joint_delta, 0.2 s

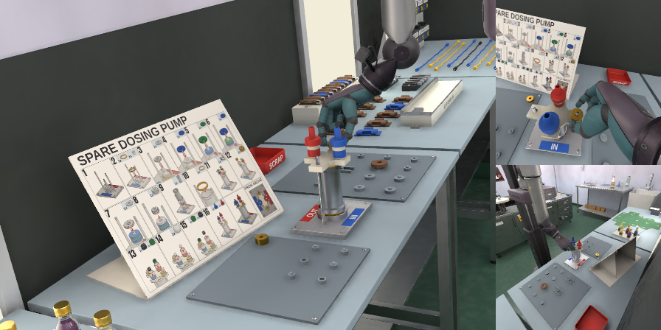R joints 25 72 1 109 -43 -46 39, 491 -45 967, 10 47 -88, 98 -20 1, 19, tips 13 23 124, 15 67 125, 7 45 63, -10 43 56, -22 42 51. Torso joints 971. Base. Camera -12 1119 1369, 50 -80 -32, -86 -49 -13

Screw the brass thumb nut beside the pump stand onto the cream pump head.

R448517397359103445685499t500501500i500500500m500500501r500500500l500500500 B500500500
